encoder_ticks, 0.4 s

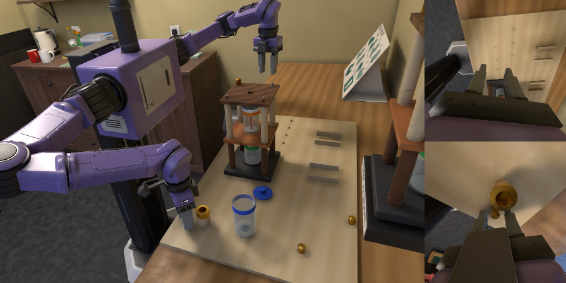R joints 108 86 53 134 -76 -90 31, 352 -308 32, 0 0 -100, 71 -70 0, 38. L joints 115 65 85 112 -27 -128 -10, 444 271 264, 0 0 -100, 97 -26 0, 38. Torso joints 716. Base. Camera 696 -769 627, -38 76 -53, 92 39 -10
3281,3023,2651,3571,1188,1021,2396,38,3359,2785,3012,3322,1736,590,1929,38,716,0,0,2048

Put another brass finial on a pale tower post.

3277,3021,2647,3568,1178,1032,2393,38,3359,2784,3012,3321,1735,591,1928,38,716,0,0,2048
